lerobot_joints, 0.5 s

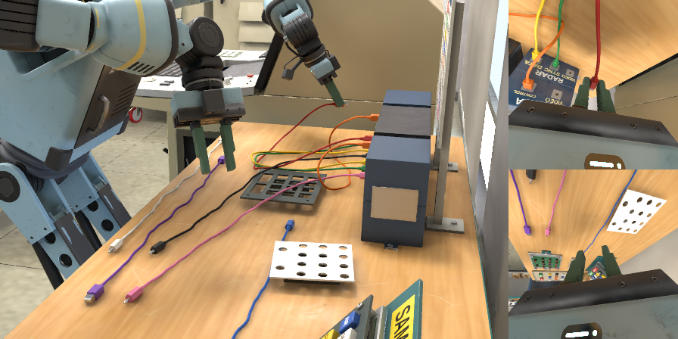R joints 141 71 -124 128 -117 89 -67, 443 -414 178, 29 -41 -87, 82 57 1, 32. L joints 132 54 -125 115 -123 64 -88, 542 317 123, 47 17 -86, -33 94 0, 15. Torso joints 424. Base. Camera 756 -1400 528, -23 92 -33, 97 25 0
{"right_j1.pos": 141.4, "right_j2.pos": 70.9, "right_j3.pos": -124.0, "right_j4.pos": 128.4, "right_j5.pos": -117.0, "right_j6.pos": 88.8, "right_j7.pos": -66.6, "right_grip.pos": 29, "left_j1.pos": 132.2, "left_j2.pos": 53.7, "left_j3.pos": -125.4, "left_j4.pos": 115.4, "left_j5.pos": -122.7, "left_j6.pos": 64.0, "left_j7.pos": -88.1, "left_grip.pos": 13, "t1.pos": 423.9, "forward.pos": 0.0, "left.pos": 0.0, "turn_left.pos": 0.0}

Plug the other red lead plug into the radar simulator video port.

{"right_j1.pos": 141.3, "right_j2.pos": 70.9, "right_j3.pos": -123.9, "right_j4.pos": 128.3, "right_j5.pos": -117.0, "right_j6.pos": 88.7, "right_j7.pos": -66.7, "right_grip.pos": 29, "left_j1.pos": 126.7, "left_j2.pos": 48.3, "left_j3.pos": -124.8, "left_j4.pos": 101.7, "left_j5.pos": -119.4, "left_j6.pos": 48.2, "left_j7.pos": -109.7, "left_grip.pos": 0, "t1.pos": 423.7, "forward.pos": 0.0, "left.pos": 0.0, "turn_left.pos": 0.0}
